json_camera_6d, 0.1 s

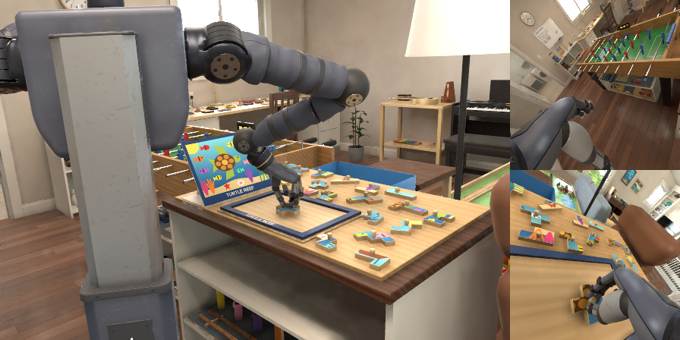R 93 95 1275, 7 96 28, 100 -9 3, 5, tips 15 36 125, 24 56 126, 7 57 125, -10 41 63, -22 40 57. L -577 -237 1357, 5 97 25, 16 24 -96, 96, tips 15 12 123, 21 -106 124, 4 -106 125, -13 -107 122, -28 -104 102. Base. Camera 473, -5 -97 -25
{"right": {"position": [0.093, 0.095, 1.275], "rotation": [-0.058, -0.279, 0.959, 0.996, -0.085, 0.035], "gripper": 0.005, "thumb": [0.015, 0.036, 0.125], "index": [0.024, 0.056, 0.126], "middle": [0.007, 0.057, 0.125], "ring": [-0.010, 0.041, 0.063], "little": [-0.022, 0.040, 0.057]}, "left": {"position": [-0.577, -0.237, 1.357], "rotation": [0.986, -0.091, 0.140, 0.158, 0.243, -0.957], "gripper": 0.096, "thumb": [0.015, 0.012, 0.123], "index": [0.021, -0.106, 0.124], "middle": [0.004, -0.106, 0.125], "ring": [-0.013, -0.107, 0.122], "little": [-0.028, -0.104, 0.102]}, "base": [0.000, 0.000, 0.000]}

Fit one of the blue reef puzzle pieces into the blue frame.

{"right": {"position": [0.093, 0.099, 1.276], "rotation": [-0.058, -0.280, 0.958, 0.996, -0.086, 0.035], "gripper": 0.000, "thumb": [0.015, 0.040, 0.124], "index": [0.023, 0.054, 0.125], "middle": [0.006, 0.056, 0.125], "ring": [-0.010, 0.041, 0.063], "little": [-0.021, 0.040, 0.057]}, "left": {"position": [-0.577, -0.237, 1.357], "rotation": [0.986, -0.091, 0.140, 0.158, 0.243, -0.957], "gripper": 0.096, "thumb": [0.015, 0.012, 0.123], "index": [0.021, -0.106, 0.124], "middle": [0.004, -0.106, 0.125], "ring": [-0.013, -0.107, 0.122], "little": [-0.028, -0.104, 0.102]}, "base": [0.000, 0.000, 0.000]}
